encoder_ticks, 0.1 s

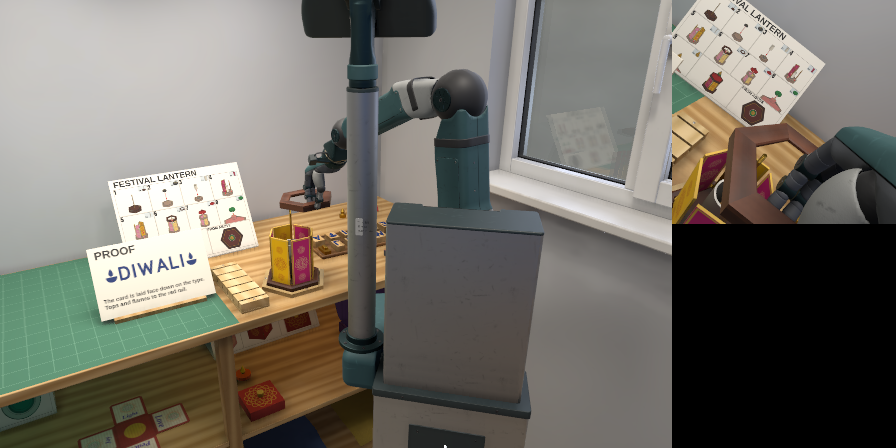R joints -50 -1 117 25 9, 358 389 270, -5 10 -99, 74 68 3, 19, tips 14 29 124, 21 63 125, 4 63 125. Torso joints 568. Base. Camera -910 1 729, 90 23 -37, 24 -97 -1
1478,2033,3377,2336,2155,19,14,29,124,21,63,125,4,63,125,568,0,0,2048

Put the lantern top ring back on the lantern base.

1446,2032,3381,2329,2157,5,14,39,122,20,58,124,4,59,124,568,0,0,2048
